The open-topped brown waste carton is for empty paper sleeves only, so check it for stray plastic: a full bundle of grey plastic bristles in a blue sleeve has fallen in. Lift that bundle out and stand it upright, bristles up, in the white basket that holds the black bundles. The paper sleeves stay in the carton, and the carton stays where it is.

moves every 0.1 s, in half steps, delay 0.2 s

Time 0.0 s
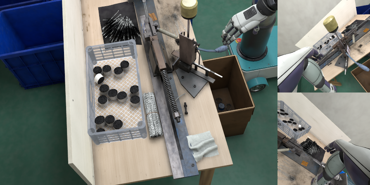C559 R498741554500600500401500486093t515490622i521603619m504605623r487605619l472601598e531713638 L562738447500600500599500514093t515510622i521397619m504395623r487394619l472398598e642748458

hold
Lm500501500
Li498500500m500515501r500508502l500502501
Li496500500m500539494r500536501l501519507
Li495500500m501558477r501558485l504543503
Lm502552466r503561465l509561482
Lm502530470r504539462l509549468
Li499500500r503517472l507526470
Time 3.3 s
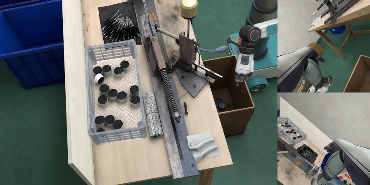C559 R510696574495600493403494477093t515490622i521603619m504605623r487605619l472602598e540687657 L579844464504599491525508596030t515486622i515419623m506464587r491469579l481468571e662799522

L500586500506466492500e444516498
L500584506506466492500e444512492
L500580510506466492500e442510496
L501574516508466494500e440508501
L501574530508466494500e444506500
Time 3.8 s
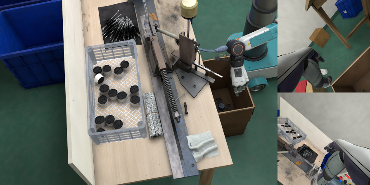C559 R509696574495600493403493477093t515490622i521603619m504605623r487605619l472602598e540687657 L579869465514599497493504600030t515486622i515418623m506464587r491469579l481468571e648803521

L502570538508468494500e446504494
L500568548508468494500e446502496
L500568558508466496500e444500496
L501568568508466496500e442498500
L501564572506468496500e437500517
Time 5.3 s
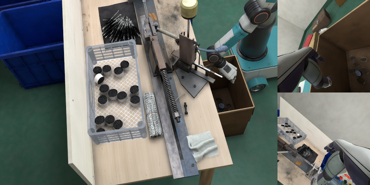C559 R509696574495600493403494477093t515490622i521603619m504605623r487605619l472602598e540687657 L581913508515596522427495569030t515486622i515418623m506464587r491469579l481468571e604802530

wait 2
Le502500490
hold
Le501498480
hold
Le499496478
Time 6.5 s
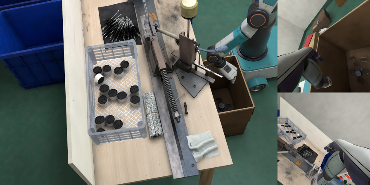C559 R509696574495600493403494477093t515490622i521603619m504605623r487605619l472602598e540687657 L581913508515596522428495569030t515486622i515418623m506464587r491469579l481468571e604801523

Le491492480
hold
Le489492486
Le485490485
Le485490487
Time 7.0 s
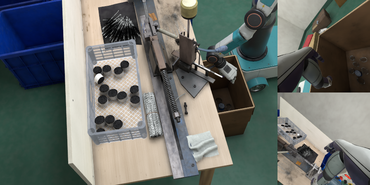C559 R509696574495600493403494477093t515490622i521603619m504605623r487605619l472602598e540687657 L581913508515596523428495569030t515486622i515418623m506464587r491469579l481468571e602799519

hold
Le486492491
hold
Le488492493
hold
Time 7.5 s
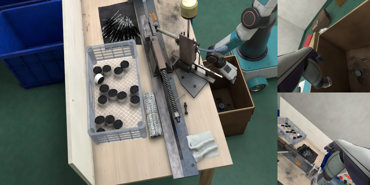C559 R509696574495600493403494477093t515490622i521603619m504605623r487605619l472602598e540687657 L581913508515596522428495569030t515486622i515418623m506464587r491469579l481468571e599797516

hold
hold
hold
L500500500
R500506500e500508502 L502506500e502508500
R500516500e498516502 L502514500e506520498
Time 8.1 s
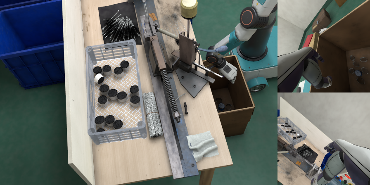C559 R509696574495600493403494477093t515490622i521603619m504605623r487605619l472602598e540687657 L581913508515596523428495569030t515486622i515418623m506464587r491469579l481468571e597796515

R500524500e496524502 L502524500e508530496
R500530500e494532502 L500530500e508536494
R500536500e492538502 L500536500e506542496
R500542500e492542502 L502544500e500544506
R500550500e490546504 L502550502e491546522
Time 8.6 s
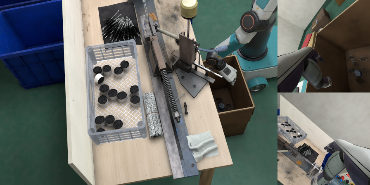C559 R509703574495600493403494477093t515490622i521603619m504605623r487605619l472602598e539692657 L581919508515596523428495569030t515486622i515418623m506464587r491469579l481468571e598802515

R500544502e492542502 L502544500e497544512
R500538500e492538500 L500538500500500500500e502542498
R502534500e492538500 L502538498e504542490
R502534500e492538498 L502536502e509544484
R498538500e490540500 L502536500e507544488
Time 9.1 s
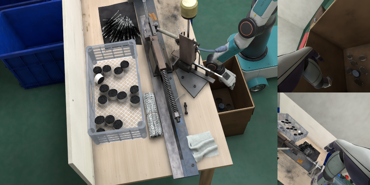C559 R509715574495600493403493477093t515490622i521603619m504605623r487605619l472602598e537704658 L582932508516596523427495569030t515486622i515418623m506464587r491469579l481468571e598814517

R500536500e490540500 L500536500500500500500e504542492
R500534502e492538500 L498536500e504542490
R500538502e490540500 L500540500e504544492
R500540500e490542500 L502540500e506544492
R500538500e490540498 L502538502e508544490
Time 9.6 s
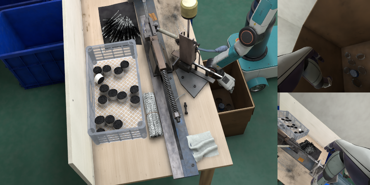C559 R509725574495600493403493477093t515490622i521603619m504605623r487605619l472602598e534715658 L582942508516596523427496569030t515486622i515418623m506464587r491469579l481468571e600825514

R502540498e488540499 L500540500e504544494
R502540498e488542499 L500540500500500500500e504544494
R500538500500498498500e488542499 L500538500e506544492
R500536500e488540499 L502536498e508544490
R500538500500500500500e488540499 L502536500e508542492
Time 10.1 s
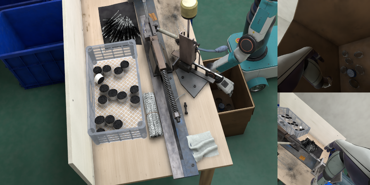C559 R508737574495600493403494477093t515490622i521603619m504605623r487605619l472602598e531726657 L582953508516596523427496569030t515486622i515418623m506464587r491469579l481468571e601837513

R500538500e488538499 L502538502e506542494
R500540500e488540499 L500540502500500500500e502544498
R502538500e486540497 L500538500e504544496
R502538500e486540497 L500540500e504544496
R502538500e486542497 L500540500e504544496
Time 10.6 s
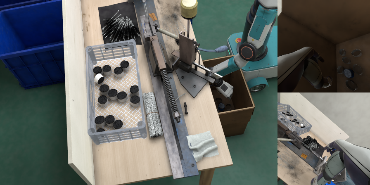C559 R508748574496600493403494477093t515490622i521603619m504605623r487605619l472602598e528737657 L582964508516596523427496569030t515486622i515418623m506464587r491469579l481468571e602849511

R500540500e486542497 L498540500e504544496
R500538500e486540497 L500538500e506544494
R502538500e486540497 L500540500e506544496
R502540500e484542497 L500540498e506544498
R502538500e484540497 L500538500e508544498
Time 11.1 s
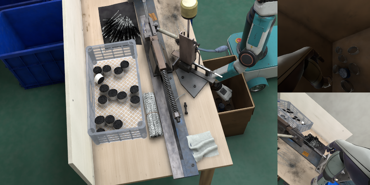C559 R508759574495600493403494477093t515490622i521603619m504605623r487605619l472602598e524749656 L582975508516596523427496569030t515486622i515418623m506464587r491469579l481468571e603861510

R502536500e486540497 L500536500e508544498
R502536500e484540495 L500538500e506544498
R502536500e484540495 L498538500e508544500
R504530502e486536495 L498532500e514544497
R506522504e488530495 L498524500e518538495
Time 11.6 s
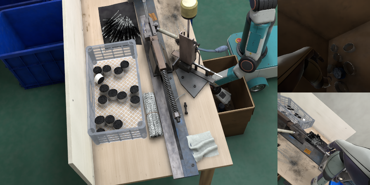C559 R508770574495600493403494477093t515490622i521603619m504605623r487605619l472602598e519760655 L582986508516596523427496569030t515486622i515418623m506464587r491469579l481468571e605873509

R504516500500500502500e492520494 L496518498500500502500e512526501
L496510500e506514510
L498502500e502506510
hold
R500502500 L500502500
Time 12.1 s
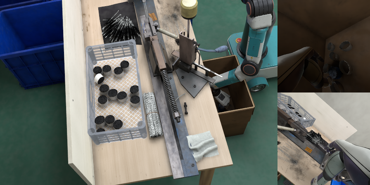C559 R510774574494600493403493477093t515490622i521603619m504605623r487605619l472602598e517766654 L581991508515596523427495569030t515486622i515418623m506464587r491469579l481468571e608882509

hold
hold
L502522512
L503544522
L501548518
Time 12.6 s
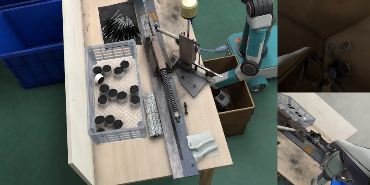C559 R509774574495600493403493477093t515490622i521603619m504605623r487605619l472602598e517766654 L581992508515596523427495569030t515486622i515418623m506464587r491469579l481468571e608882510

L500542506
L502532502
L504524504
hold
L500502502
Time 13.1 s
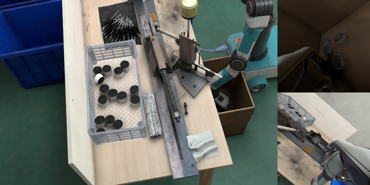C559 R509774574495600493403493477093t515490622i521603619m504605623r487605619l472602598e517766654 L581999511516596523427495569030t515486622i515418623m506464587r491469579l481468571e595884521

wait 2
Lt500499500i500504500
Lt500496500i500507500
Lt500492500i500510500
Lt500490500i500511500
Li500511499
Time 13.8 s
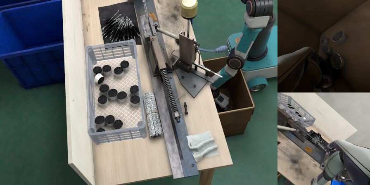C559 R509774574495600493403493477093t515490622i521603619m504605623r487605619l472602598e517766654 L581999511516596523427495569027t515485622i515421623m506464587r491469579l481468571e591884523

Lt500501500i500504500r500500499
Lt501489497i502514498m500501497r500501497l501500497
Lt503476492i504525494m500502496r500501496l502501496
L500498500t503472491i504527492m500502496r500501496
L500488500t503468489i504530491m500502496r500501496l502500496
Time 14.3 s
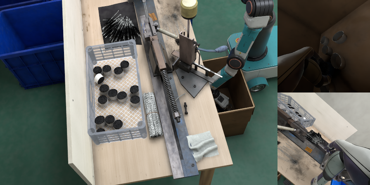C559 R509774574495600493403493477093t515490622i521603619m504605623r487605619l472602598e517767654 L581999511516596523427495569020t515481622i515429623m506464586r491469578l482468570e592884523

L502476500i504531490m500502496r500501496l502500496
L502458500m500501496r500501496
L500446500m500501496r500501496l501501496
L500464500m500501496r500501496l500501496
L500488500m500501496r500501496
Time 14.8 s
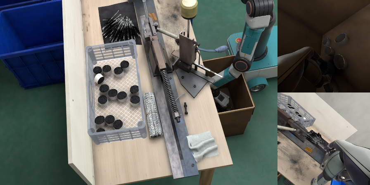C559 R509774574495600493403493477093t515490622i521603619m504605623r487605619l472602598e517767654 L581999511516596523428495569016t515480622i515430623m507467580r492471573l484469563e601884517

Lm500501496r500501496l500500498
Lm500501496r500500496l500499498
R502498500 L500498500
R504488500e504490502 L498490500500500502500m500500497r500500497l500499499e502492506
R506474502500500502500e510476504 L496476500e507482518
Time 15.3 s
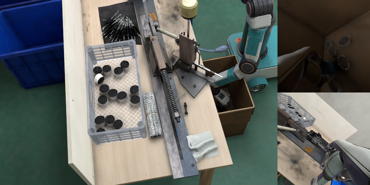C559 R509774574495600493403493477093t515490622i521603619m504605623r487605619l472602598e517767654 L581994511516596523428495569016t515480622i515430623m507468574r492472567l483470558e606884514

R506458502e514464503 L494462500m500499498r500500497e507470528
R502450500e518456503 L496452500e513464525
R502446500e518452503 L498446500498500502500e519462521
R502452500e516456503 L500452500e511462520
R502458500e516458505 L502458500e503460518
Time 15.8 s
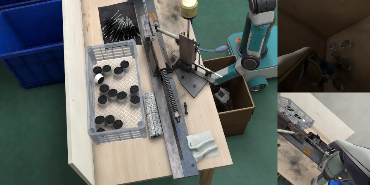C559 R510766574494600493403492477093t515490622i521603619m504605623r487605619l472602598e520759654 L580986511515596523427495569016t515480622i515430623m507468570r492472565l483469557e609878518

R500460500e514460505 L500460502e499460518
R500458502e514460505 L502458500e499460518
R500460500e514460505 L502460500500500498500e497458518
R498462500e514462505 L504460500e497460516
R496464500e512462503 L504460502e499460518
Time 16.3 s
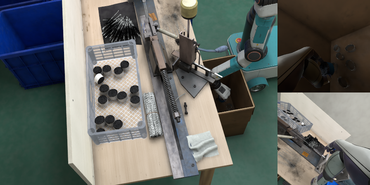C559 R510753574494600493403492477093t515490622i521603619m504605623r487605619l472602598e525747655 L580974511514597522427494569016t515480622i515430623m507468570r492472565l483469557e611866523

R496470500e512466505 L506468502e491458520
R498482500e508476506 L506480502500500498500e481464519
R498496498500500498500e502492504 Le487484513
L502500500
hold
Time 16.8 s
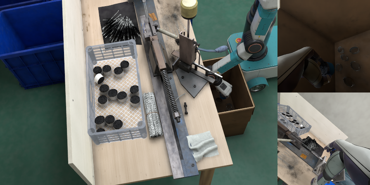C559 R510745574494600493403492477093t515490622i521603619m504605623r487605619l472602598e528737656 L581965511515596523427495569016t515480622i515430623m507468570r492472565l483469557e608855528

hold
hold
L500492496496506508500
L500486494493510514500
L504476494489514520500
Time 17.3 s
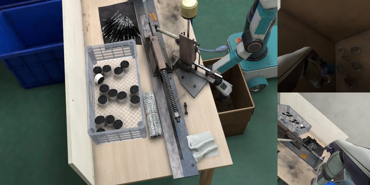C559 R509745574495600493403493477093t515490622i521603619m504605623r487605619l472602598e528737656 L582965511515596522427496569016t515480622i515430623m507468570r492472565l483469557e608855529

L502464494485518525500
L504450494483520525500
L502438496483520527500e591484470
L502430498483520525500e585478462
L500424498481520523500e579478483
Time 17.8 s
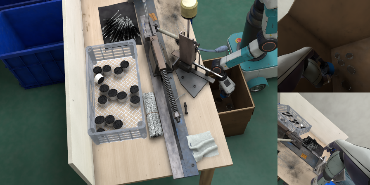C559 R509745574495600493403493477093t515490622i521603619m504605623r487605619l472602598e528737656 L581957509499600510439492579016t515480622i515430623m507468570r492472565l483469557e629855528

L498416498479520523500e572476493
L496412498477522521500
L492410496475522517500
L490410498475520515500
L488410501473520513500e533480481
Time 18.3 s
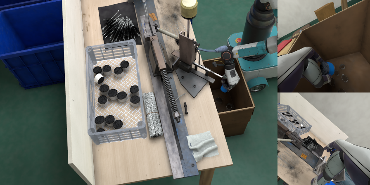C559 R509745574495600493403493477093t515490622i521603619m504605623r487605619l472602598e528737656 L580935508478597494458497591016t515480622i515430623m507468570r492472565l483469557e650849523

L490408502470520511500e525482479
L488408504468518511500e519486483
L486406509468518509500e513490487
L487404513468516505500e508494492
L485404517466514503500e502498494
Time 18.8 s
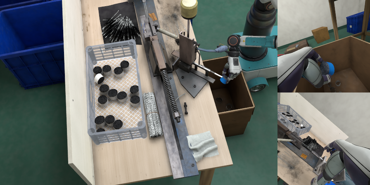C559 R509745574495600493403493477093t515490622i521603619m504605623r487605619l472602598e528737656 L577910508464590475475517595016t515480622i515430623m507468570r492472565l483469557e659843518

L483402519464514504500e503502514
L479400519464512502500e512504544
L477400519466508497500e511508562
L475398517468504493500e498512558
L471398515468500489500e478518543
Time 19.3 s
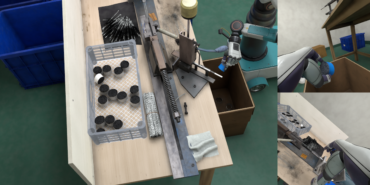C559 R509745574495600493403493477093t515490622i521603619m504605623r487605619l472602598e528737656 L572882512457578454487545588016t515480622i515430623m507468570r492472565l483469557e662843521

L464400511469498485500
L460402508475498479500
L458404504479496475500
L460408498481494473500e429530529
L462412494485494471500e419530517
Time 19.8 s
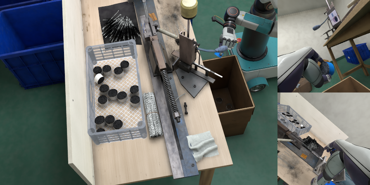C559 R509745574495600493403493477093t515490622i521603619m504605623r487605619l472602598e528737656 L564854515466568435496568573016t515480622i515430623m507468570r492472565l483469557e655848533

L466414491489494470500e415526520
L468416489493496468500
L469416487495496466500
L473418485495496466500e399508518
L477420483497496466500e383504487
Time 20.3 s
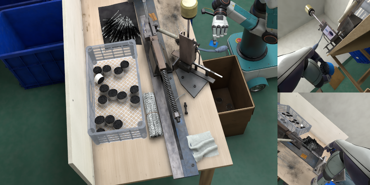C559 R509745574495600493403493477093t515490622i521603619m504605623r487605619l472602598e528737656 L555830513489566426513575565016t515480622i515430623m507468570r492472565l483469557e633855541

L477420479501498466500e375496477
L477418479503500466500e371484483
L475418481507502466500e367470482
L471418479509506466500e361456478
L465418477513510467500e363442480
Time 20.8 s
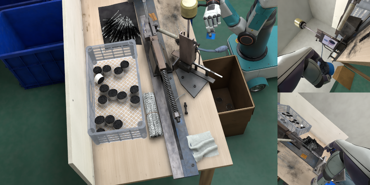C559 R509745574495600493403493477093t515490622i521603619m504605623r487605619l472602598e528737656 L549808508513566426535567565016t515480622i515430623m507468570r492472565l483469557e601855540

L455418478517512469500e365426482
L445416478519516475500e376414499
L437420479519520481500e393412520
L429424479519522485500e407408526
L425428475520522489500e421406519
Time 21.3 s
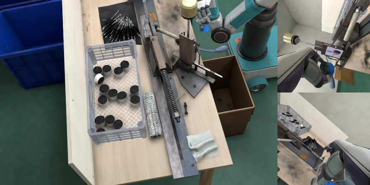C559 R509745574495600493403493477093t515490622i521603619m504605623r487605619l472602598e528737656 L538785502526570433558544569016t515480622i515430623m507468570r492472565l483469557e564837536

L423434471520520493500
L419442467520520495500
L412448462520518497500
L412454456522516499500e461416474
L414464448524516501500e470422455
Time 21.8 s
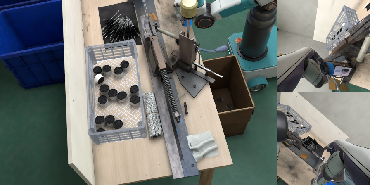C559 R509745574495600493403493477093t515490622i521603619m504605623r487605619l472602598e528737656 L517767494522580444574524563016t515480622i515430623m507468570r492472565l483469557e543811540

L415478439524514503500e480432441
L415488435526510505500e489438434
L415500433528508505500e494442446
L415512433528508507500e496442454
L413528440530506509500e500450458
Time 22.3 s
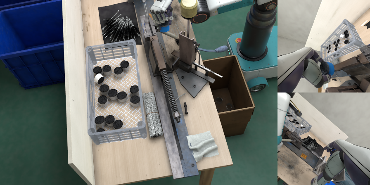C559 R509745574495600493403493477093t515490622i521603619m504605623r487605619l472602598e528737656 L493759480517591461582509557016t515480622i515430623m507468570r492472565l483469557e535789527

L416538443530502511500
L418550451529500513500
L418560459525500513500
L423570469517496513500
L433576475509494514500
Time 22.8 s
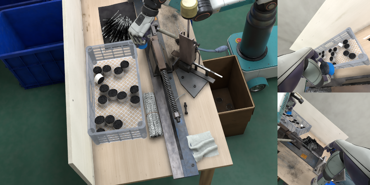C559 R509745574495600493403493477093t515490622i521603619m504605623r487605619l472602598e528737656 L470766466509599488584498554016t515480622i515430623m507468570r492472565l483469557e535773516

L447568482
L465552487500496506500
L484530493
hold
hold
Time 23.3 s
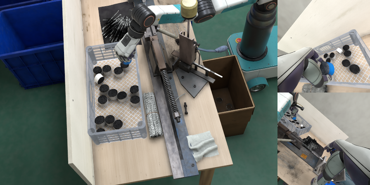C559 R509745574495600493403493477093t515490622i521603619m504605623r487605619l472602598e528737656 L453783460502600497583500556016t515480622i515430623m507468570r492472565l483469557e536770511

hold
L482522495502494508500
L464546490501490512500
L465566487490490506500
L474576491480492497500
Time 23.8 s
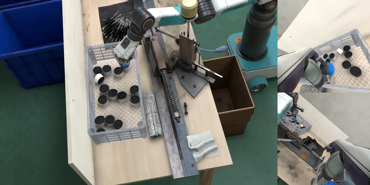C559 R509745574495600493403493477093t515490622i521603619m504605623r487605619l472602598e528737656 L451786459498600498582503558016t515480622i515430623m507468570r492472565l483469557e537772510

L484584497476500489500
L494582498477510485500
R502498500 L500570498486512489500
L502554496494510492500
L502534494498508494500
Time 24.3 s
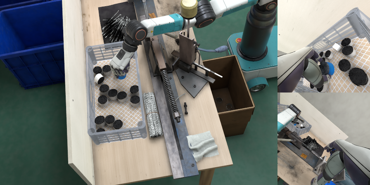C559 R510745574495600493403493477093t515490622i521603619m504605623r487605619l472602598e528737657 L445807457503598482581508558016t515480622i515430623m507468570r492472565l483469557e537778511

L504522496500506496500
L502510500
R500500500 L500504502500502500500
R500500502 L500500504t503470490r500499498
hold
